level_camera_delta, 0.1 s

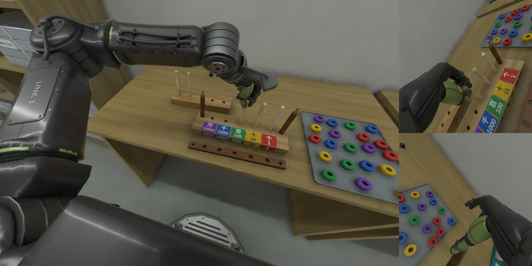R 626 210 275, 0 100 1, -6 -1 100, 96, tips 15 -12 123, 23 106 124, 6 106 125, -10 40 66, -21 39 60. L 145 289 350, 9 99 9, -78 12 -61, 2, tips 16 -39 124, 24 -56 125, 6 -57 125, -10 -43 56, -22 -42 51. Base. Camera 1224, 0 78 62, 100 0 0

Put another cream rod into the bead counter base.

R500500500t500500500i499500500m499500500r500500501l500500500 L500500500500500500499t500501500i500499500m500499500r500500500l500500500 B500500500
